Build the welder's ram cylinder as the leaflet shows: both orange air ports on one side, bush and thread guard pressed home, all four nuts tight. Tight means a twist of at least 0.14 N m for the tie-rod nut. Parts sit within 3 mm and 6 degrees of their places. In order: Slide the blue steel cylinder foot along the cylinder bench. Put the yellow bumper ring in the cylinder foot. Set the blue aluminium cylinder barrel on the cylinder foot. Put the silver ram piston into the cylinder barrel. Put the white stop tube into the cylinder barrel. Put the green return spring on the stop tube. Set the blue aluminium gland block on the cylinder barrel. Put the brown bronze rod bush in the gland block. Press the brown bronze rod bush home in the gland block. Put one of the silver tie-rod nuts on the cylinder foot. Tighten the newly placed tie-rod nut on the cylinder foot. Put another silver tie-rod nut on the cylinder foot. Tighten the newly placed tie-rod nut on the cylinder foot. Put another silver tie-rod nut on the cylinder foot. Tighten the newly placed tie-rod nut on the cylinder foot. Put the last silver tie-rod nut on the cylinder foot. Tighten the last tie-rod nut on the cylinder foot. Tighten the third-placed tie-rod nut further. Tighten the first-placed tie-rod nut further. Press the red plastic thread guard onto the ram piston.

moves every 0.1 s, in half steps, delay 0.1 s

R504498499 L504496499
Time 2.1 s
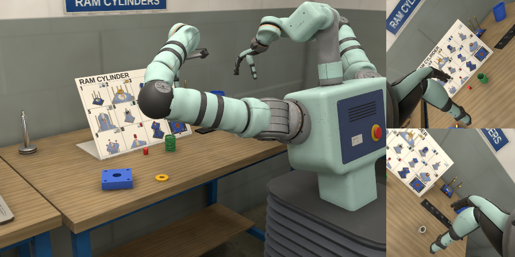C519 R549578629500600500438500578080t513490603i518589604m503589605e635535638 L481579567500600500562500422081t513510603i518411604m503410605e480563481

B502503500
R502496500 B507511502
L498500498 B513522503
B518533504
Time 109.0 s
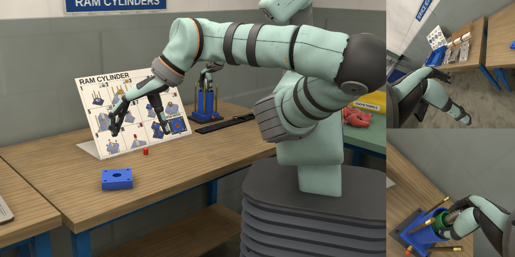C519 R515608695500600501441500581032t513517604i518563606m503561605e596545649 L475567438500600500600500503081t513510603i518411604m503410605e565527403

R502498498t501510498i499493499m500497499
Rt501500500i500499500m500499500
Rt500499500i500501500m500501500
R502492500t500499500i500502500m500502500
R502480500t500499500i500502500m500503500
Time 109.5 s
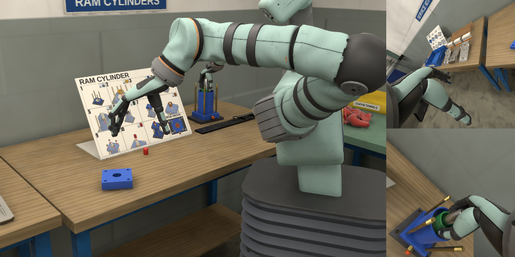C519 R515608695500600501441500581036t513515604i518564606m503562605e596545649 L475567438500600500600500503081t513510603i518411604m503410605e565527403

R502466498t500497500i500503500m500503500
R502448498t500493500i500506500m500507500
R502432498
R501416496
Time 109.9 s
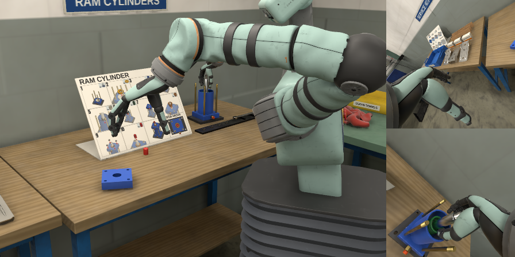C519 R515599695500600501441500581044t513511604i518569606m503567605e598544648 L475567438500600500600500503081t513510603i518411604m503410605e565527403

R496410488
R479446450500492500500
R462490410500482500500e496490497
R456514393500478500500e490490497
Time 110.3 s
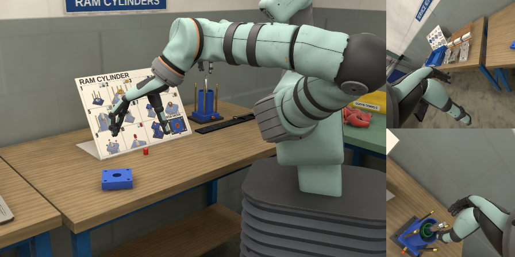C519 R512586688500600501438499578049t513508604i518571606m503570605e598542648 L476567438500600500600500503081t513510603i518411604m503410605e565527403

R453522385500478500500
R452526383498476500500
R453528385498476500500
R455528385498478500500
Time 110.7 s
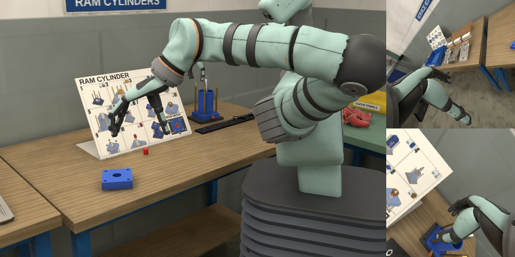C519 R501591663500600501425499566049t513508604i518571606m503570605e592540648 L475567438500600500600500503081t513510603i518411604m503410605e565527404

R455526385498478500500
R453526385498476500500
R452528383498476500500e426484489
R453528385498478500500
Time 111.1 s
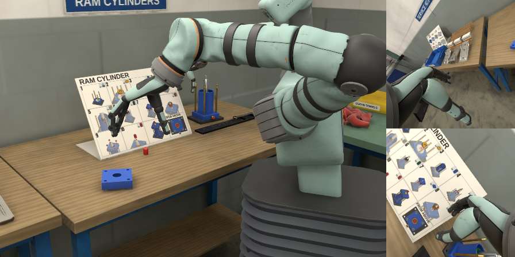C519 R490598638500600501415499553050t513508604i518571606m503570605e578537646 L475567438500600500600500503081t513510603i518411604m503410605e565527404

R455526385498478500500
R455526385498476500500
R453526387498476500500
R453526387498478500500
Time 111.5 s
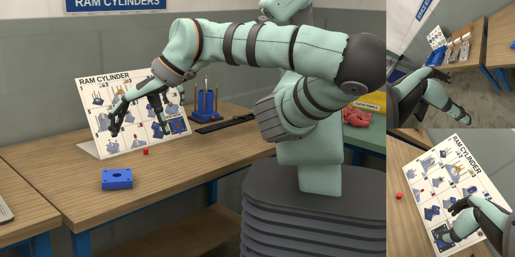C519 R480604612500600501407500537050t513508604i518571606m503570605e559537641 L475567438500600500600500503081t513510603i518411604m503410605e565527403

R453524387498478502500e409508453
R455526387498476502500e412510447
R455526387498476500500
R453526387498478500500
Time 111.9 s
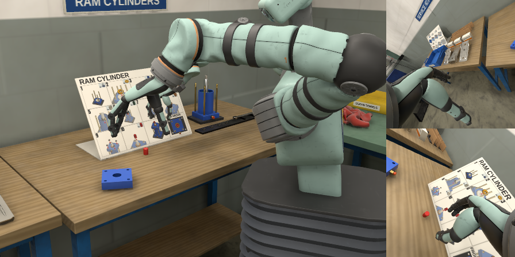C519 R469610587501600501402500521050t513508604i518571606m503570605e539539629 L475567438500600500600500503081t513510603i518411604m503410605e565527403

R453526387498478502500
R453524387498476502500
R453526387498476502500
R453526387498478502500
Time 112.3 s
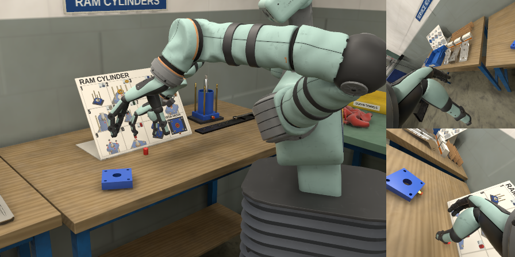C519 R458617562501600501400501503050t513508604i518571606m503570605e524545613 L475567438500600500600500503081t513510603i518411604m503410605e565527403

R455524391498478502500
R459522402498480502500
R465518416498482502500
R474512437498486502500
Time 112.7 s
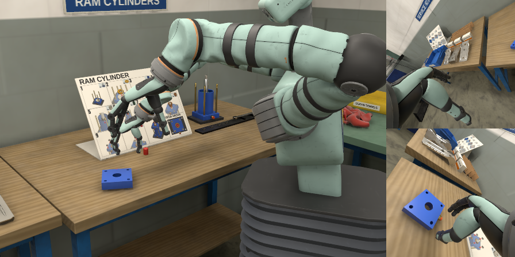C519 R449623539501600500401501488050t513508604i518571606m503570605e515553595 L475567437500600500600500503081t513510603i518411604m503410605e565527403

R483508460498492502500
R491502481498496502500
hold
hold
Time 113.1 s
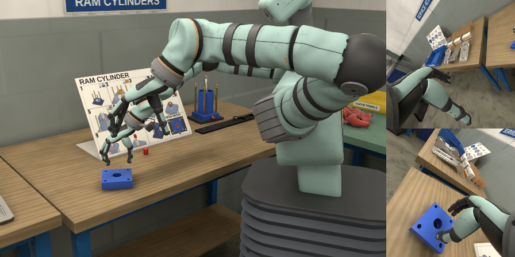C519 R445625531501600500402501482050t513508604i518571606m503570605e513556590 L475567437500600500600500503081t513510603i518411604m503410605e565527404

hold
R502498502500500502500
hold
hold
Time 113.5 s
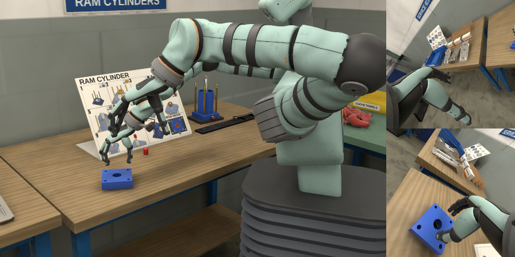C519 R445625531500600500402500482050t513508604i518571606m503570605e513556590 L475567437500600500600500503081t513510603i518411604m503410605e565527403

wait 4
R504496503
R505496505
hold
hold
